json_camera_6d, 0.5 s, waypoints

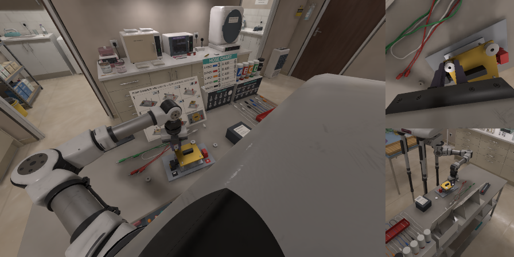R -81 94 631, 0 72 69, 98 -13 14, 22. Base. Camera 596, 0 -72 -69
{"arm": {"position": [-0.081, 0.094, 0.631], "rotation": [-0.192, -0.679, 0.708, 0.981, -0.133, 0.138], "gripper": 0.022}, "base": [0.000, 0.000, 0.000]}

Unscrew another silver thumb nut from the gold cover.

{"arm": {"position": [-0.081, 0.094, 0.632], "rotation": [-0.983, -0.126, 0.134, 0.184, -0.682, 0.707], "gripper": 0.012}, "base": [0.000, 0.000, 0.000]}
